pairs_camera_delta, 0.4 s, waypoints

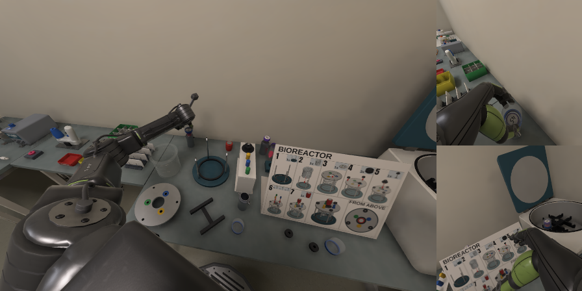R 465 134 280, -52 -2 85, 77 -43 46, 96, tips 15 -12 123, 21 106 124, 4 106 125, -13 107 122, -28 104 102. L -170 -110 802, 25 32 91, 88 32 -35, 37, tips 13 -20 124, 25 -72 126, 6 -72 125, -10 -43 56, -22 -42 51. Base. Head 30 44. Camera 1431, 0 -72 -69

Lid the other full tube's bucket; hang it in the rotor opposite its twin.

R: position x=-1 y=+0 z=+0 | L: position x=-1 y=+20 z=+22 rotation rx=+0.1 ry=+0.0 rz=+0.0 grip=-15 thumb thumb_x=+2 thumb_y=-22 thumb_z=-5 index index_x=-1 index_y=+12 index_z=-2 middle middle_x=+0 middle_y=+10 middle_z=-4 ring ring_x=+0 ring_y=+0 ring_z=+0 little little_x=+0 little_y=+0 little_z=+0 | base forward=+0 left=+0 turn_left=+0.0
